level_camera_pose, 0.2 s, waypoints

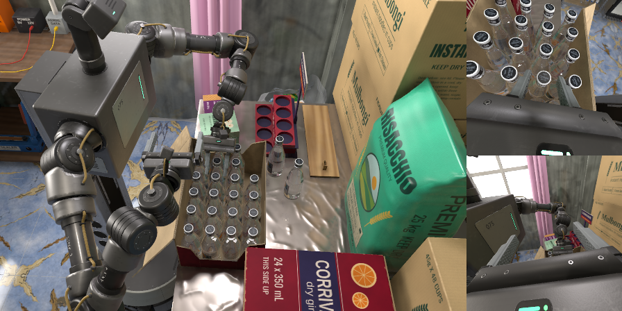R -132 727 648, 9 7 99, 99 -11 -8, 110. L -44 1061 789, -10 69 -72, -99 -1 14, 51. Base. Camera 1279, 1 78 63, 100 -1 0
R467682412509507599599489492110 L489765447490569428401499514051 B500500500

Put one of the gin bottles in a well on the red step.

L489769445490569428401500513046
